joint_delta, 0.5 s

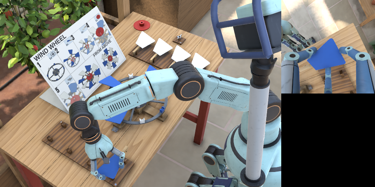R joints -51 45 51 7 89 19, 319 496 93, -34 1 -94, 80 52 -29, 69, tips 0 -42 146, 36 21 146, -37 22 147. Torso joints 172. Base. Camera -113 916 1157, 37 -54 -75, -84 -55 -2

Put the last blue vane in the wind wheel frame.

R526321767402424193485t500505499i495498499m507496498
